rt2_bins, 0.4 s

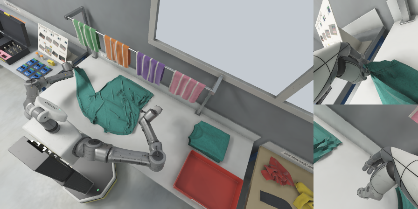R 635 -365 183, 8 1 -100, 100 0 8, 47, tips 13 19 134, 25 82 135, 7 82 135, -11 83 132. L 679 673 47, 12 14 -98, -62 -76 -19, 0, tips 20 -56 130, 29 -67 138, 6 -47 130, -11 -52 131. Base. Camera -33 -627 1461, 50 20 -84, 52 -85 11

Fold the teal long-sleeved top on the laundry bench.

0 128 128 128 128 128 128 138 128 128 128 128 128 128 128 128 128 128 128 128 125 90 167 111 127 131 255 128 128 128 128 128 128 128 128 128 128 128 128 128 128 128
